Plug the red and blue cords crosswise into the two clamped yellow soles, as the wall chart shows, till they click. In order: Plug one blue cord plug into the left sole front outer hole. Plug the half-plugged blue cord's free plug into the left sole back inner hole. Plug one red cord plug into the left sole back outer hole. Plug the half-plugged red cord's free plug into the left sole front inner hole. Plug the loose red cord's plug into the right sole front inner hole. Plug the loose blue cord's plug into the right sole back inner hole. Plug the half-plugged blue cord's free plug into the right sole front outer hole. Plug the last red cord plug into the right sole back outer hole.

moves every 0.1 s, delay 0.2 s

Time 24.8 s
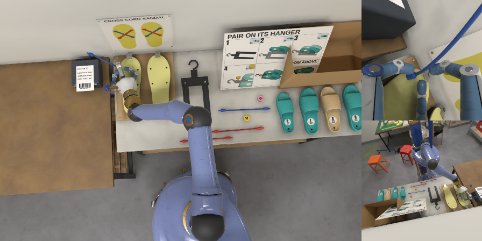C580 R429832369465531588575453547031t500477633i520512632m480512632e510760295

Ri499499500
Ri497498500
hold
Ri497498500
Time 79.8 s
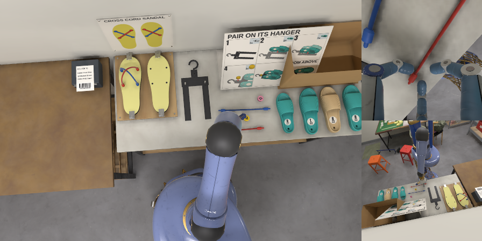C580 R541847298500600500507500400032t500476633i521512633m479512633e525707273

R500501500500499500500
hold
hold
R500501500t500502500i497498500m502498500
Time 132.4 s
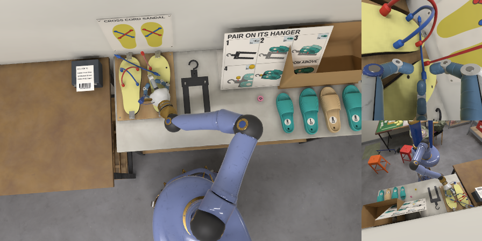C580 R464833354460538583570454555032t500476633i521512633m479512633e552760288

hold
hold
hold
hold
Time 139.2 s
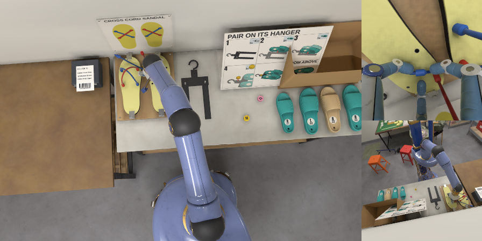C580 R466839362495598517444483581032t500476633i521512633m479512633e499735288

hold
hold
Rt500504501i495497500m505498500
R500503500t500510501i490494500m510495500
Rt500510501i490494500m510494500
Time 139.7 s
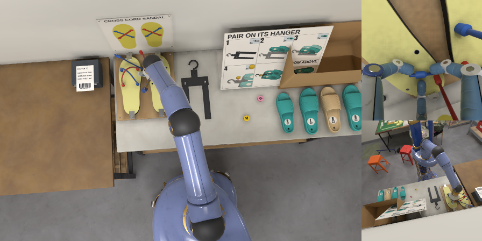C580 R467840362495598517444483581032t500477631i521512633m479512633e499736288

R499503501t500508501i495497500m505497500
Rt500496501i499499499m501499499
Rt500498499i497498497m504497496
Rt500500498i494497495m507496494
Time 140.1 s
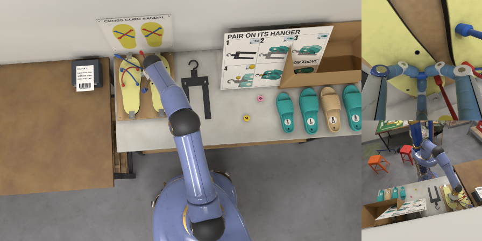C580 R467840362495598517444483581014t500485632i512507633m486508634e499736288

Rt500503499i492496495m509495495
hold
Rm508496496
hold
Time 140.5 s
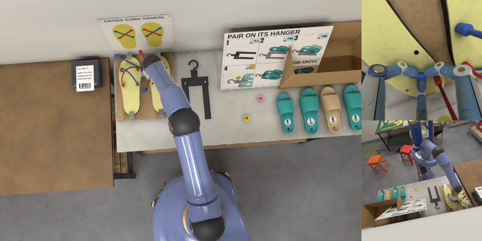C580 R466840363495598517444483581013t500484630i512506632m487507632e499736289

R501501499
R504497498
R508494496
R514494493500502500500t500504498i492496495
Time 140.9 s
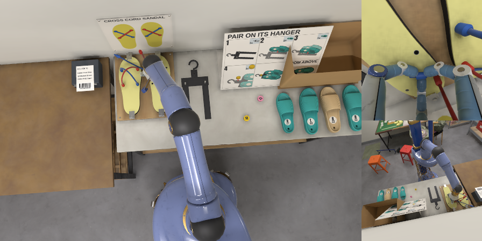C580 R466840363495598518444483581013t500484631i512506632m487507632e499736289

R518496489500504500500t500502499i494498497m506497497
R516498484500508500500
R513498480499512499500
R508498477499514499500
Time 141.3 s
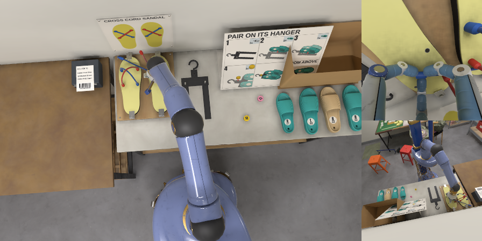C580 R471839360495598518446482582013t500485631i512505633m488507632e502731287

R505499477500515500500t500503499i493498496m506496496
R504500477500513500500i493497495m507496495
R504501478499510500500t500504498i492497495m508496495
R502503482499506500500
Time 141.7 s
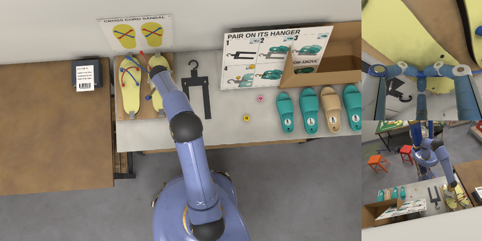C580 R475838351499598519463482591013t500484631i512505633m488507632e500723282

R502505487
R500504493
R500502497
hold
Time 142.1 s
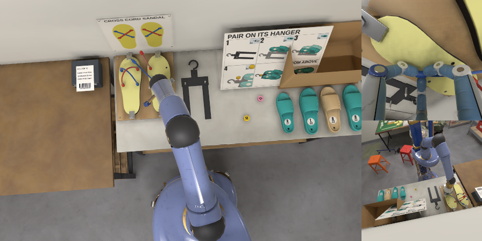C580 R476839343500598518472482594012t500484631i512505633m488507632e498719279

hold
R500501499t500502499i496498497m504497498
R500500499t500499500i499500500m501500500
R500499499i501500500m499500500
R500498499t500498500i502501500m498501500
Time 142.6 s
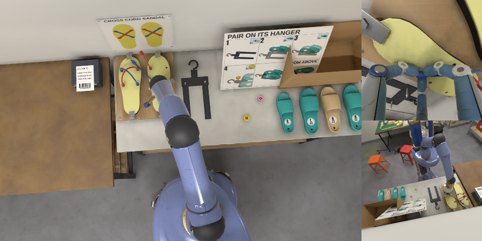C580 R477839343500598518472483594012t500485631i512505633m488508632e497719279

Rt500497500i502502500m498501500
R500497500t500496500i505503500m496502500
R500490500500503500500t500493501i508505500m493504500
R500483500499507500500t500495501i506505499
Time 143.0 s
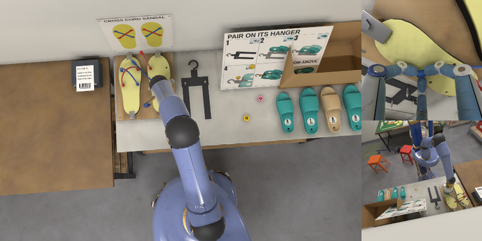C580 R477839343500598518472483594017t500482631i514507633m486509633e498718279

R499483501498516501500
R499488502496524502500
R499491503495529503500m499500500e497502501
R499492502495530503500e497504502
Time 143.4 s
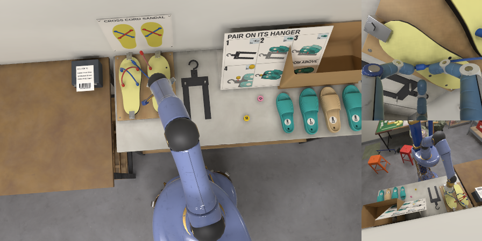C580 R476834343502599516483484597030t500477632i520511633m480512633e497716277

R499493503495531502500e495505502
R498494503495530502500
R498494504496530503500
R497493504496529503500
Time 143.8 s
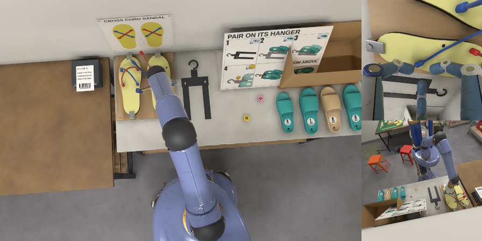C580 R476830343503600508526491596031t500476632i521512632m480512633e495717278

R496492505496524502500
R496493505497517501500
R498495504499509501500
hold
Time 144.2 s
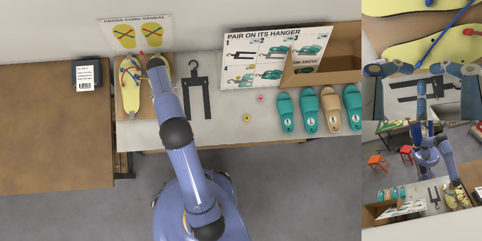C580 R475827345501600501562499578031t500476632i521512632m479512633e493720279

hold
R501500500500500500500
R501502500
R500514503
R500526506500501500500
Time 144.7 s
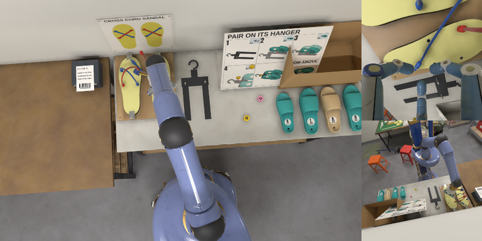C580 R474826346500600500568500573031t500476632i521512632m479512633e493720279

R500531506
R500528503
R500519500
R500512500
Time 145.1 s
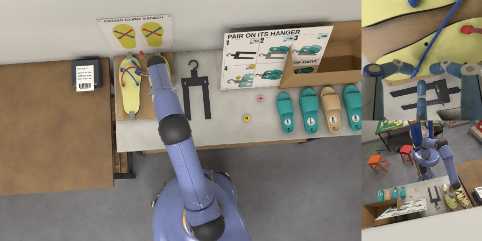C580 R474835348500600500569500572031t500476632i521512632m479512633e492727282

hold
hold
hold
R500502500t500505500i496498500m504498500
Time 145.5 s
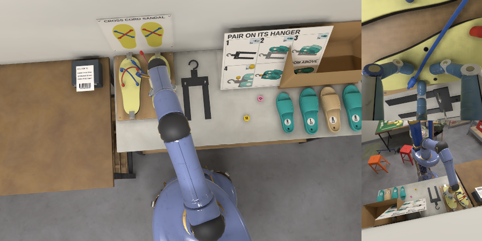C580 R474841348500600500569500572031t500476632i521512632m480512632e492730284

R500503500
hold
R500503499t500503501i496498501m504498501
hold
Rt500503500i496498500m504498500
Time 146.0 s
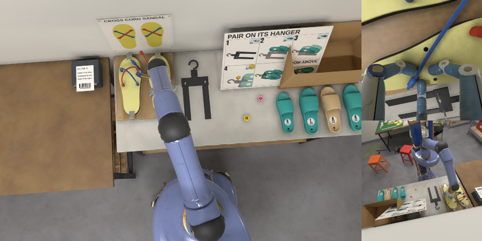C580 R474841348500600500569500572024t500481632i518510632m482510632e492731284

Rt500504500i496497500m504497500
Ri496497500m504497500
Rt500504500i496497500m504497500
Rt500504500i496498500m504497500
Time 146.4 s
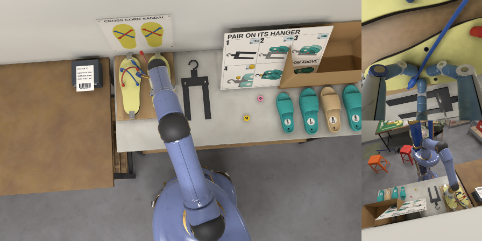C580 R474841348500600500569500572017t500484632i514509632m486509632e492730284

Rt500504500i496498500
R500502500t500500499i499499500m501499500
R500497500t500502499i496497498m503498498
R500489500t500505497i493496495m506496495
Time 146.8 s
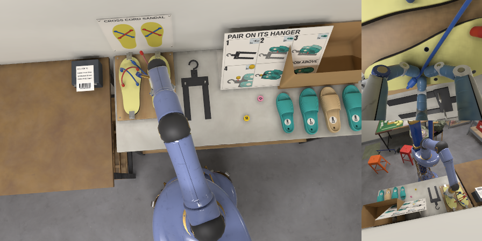C580 R474841348500600500569500572010t500487633i511507632m489506632e492730284

R500476500t500505497m506496496
R500467500t500503499i496498498m503498499
R500467500t500502499i497498499m502499499
R500472500
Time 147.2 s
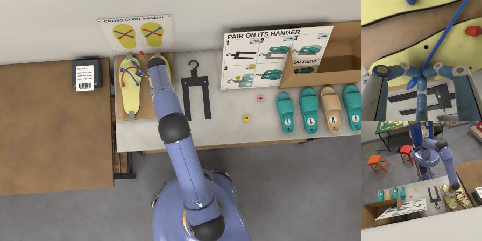C580 R474836348500600500569500572007t500488632i510506632m491506631e492727283

R500483500
Rm502498499
hold
R501500500
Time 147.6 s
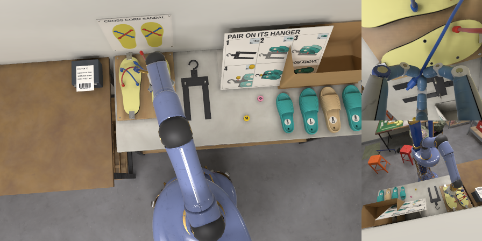C580 R474825348500600500569500572007t500487632i509506632m491506632e493721279

hold
hold
hold
R503485497500501500500
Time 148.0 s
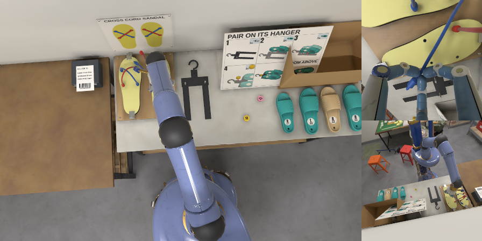C580 R474825348500600500569500572007t500487633i509506632m491506632e493721279

R506472494503501501500
R506469493512496505500t500503498m503498498
R503475494520491508500
R496485496524488508500
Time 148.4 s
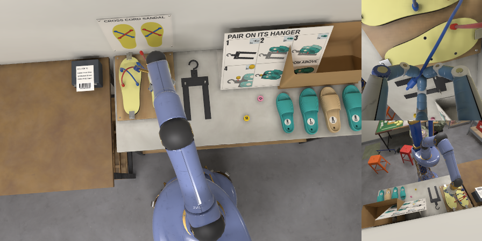C580 R475819347499600502570499572007t500487633i509506633m491506632e494716277

R490494499525487508500
R487503501525487509500t500504498i496497497m503498498
R488508502525487509500m504497498
R489510503525489511500t500505497i495496496m505497497
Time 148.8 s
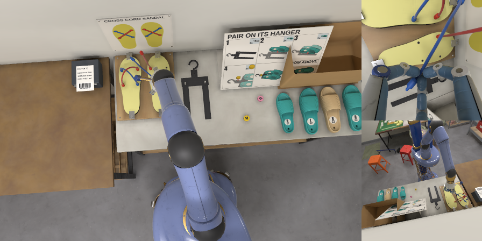C580 R474812346486594532559482579006t500487632i509506632m491505632e501702266

R489511504525491513500t500505497i494496496e549519524
R489511505525495517500t500506496i494495495m506496495
R487512504524498520500m506496496
R488513505521502522500
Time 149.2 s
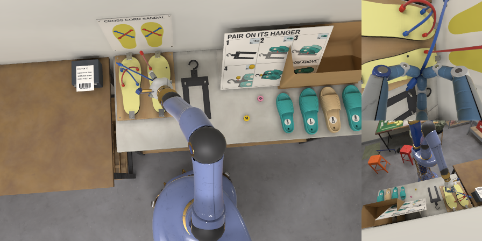C580 R469815348467574559551461577005t500488633i508506632m492505632e516704270

R489514506519506524500
R490516508517510524500
R492518509515512521500
R493519509509509514500
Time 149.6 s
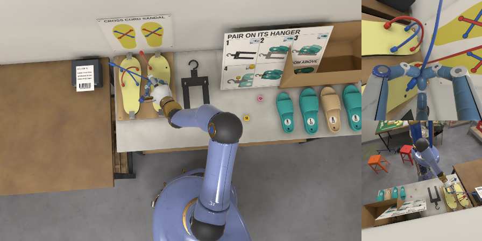C580 R463819351453541578565456562004t500488632i507505631m492505631e529723284

R494518509504505507500
R497512507t500505497i496496497m504497497
R499506503i497497498m504497498
Rt500503498i499498499m502499499
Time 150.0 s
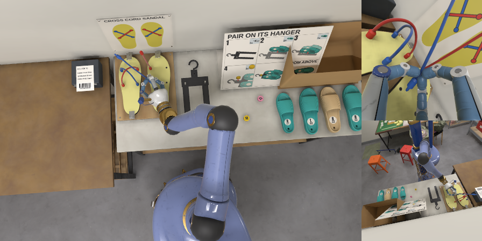C580 R461826355457520588580463548004t500488632i507505631m493505631e529743292

hold
R500500500m502498499
hold
hold
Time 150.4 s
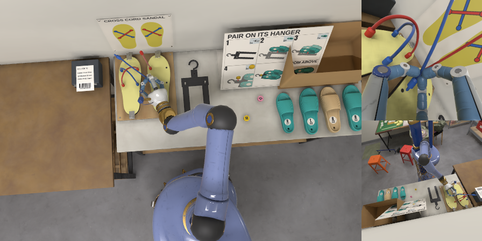C580 R460827356457520588580464547004t500488633i507505632m492505632e528745293

hold
hold
R499504499
R497507499
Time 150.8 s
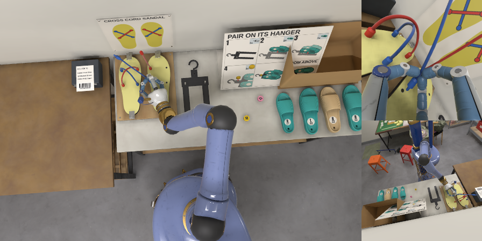C580 R460827356457520588580464547004t500488633i507505632m492505632e528745293

R498507500
R500505501
R501504502
R501504502
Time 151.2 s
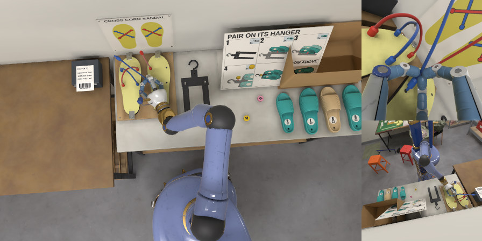C580 R460829356457520588580464547004t500488633i507505632m492505632e527747293

R501504502
R501503501
R501502500
Rt500504498i498497498m502498498
